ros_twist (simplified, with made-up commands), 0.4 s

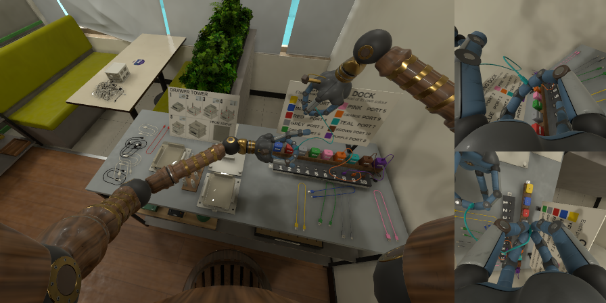R 683 -342 386, 23 17 -96, 69 -73 3, 11, tips 0 -16 178, 16 0 179, 0 15 179, -15 -1 180. L 548 -298 280, -15 -99 6, -99 15 -1, 0, tips 0 9 162, 115 0 177, 0 -7 161, -116 0 177. Base. Head 0 54. Camera 111 -3 885, 58 0 -81, 0 -100 0

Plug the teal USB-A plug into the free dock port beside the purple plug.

right_twist: {linear: {x: -0.068, y: -0.206, z: -0.206}, angular: {x: -0.07, y: 0.26, z: -0.09}}
right_gripper: {position: 0.000}
right_thumb: {thumb_x: 0.000, thumb_y: 0.000, thumb_z: 0.000}
right_index: {index_x: 0.000, index_y: 0.000, index_z: 0.000}
right_middle: {middle_x: 0.000, middle_y: 0.000, middle_z: 0.000}
right_ring: {ring_x: 0.000, ring_y: 0.000, ring_z: 0.000}
left_twist: {linear: {x: -0.054, y: -0.185, z: 0.000}, angular: {x: 0.10, y: 0.00, z: 0.06}}
left_gripper: {position: 0.000}
left_thumb: {thumb_x: 0.000, thumb_y: 0.000, thumb_z: 0.000}
left_index: {index_x: 0.000, index_y: 0.000, index_z: 0.000}
left_middle: {middle_x: 0.000, middle_y: 0.000, middle_z: 0.000}
left_ring: {ring_x: 0.000, ring_y: 0.000, ring_z: 0.000}
cmd_vel: {linear: {x: 0.000, y: 0.000}, angular: {z: 0.000}}
head: {pan: 0.00, tilt: 0.00}
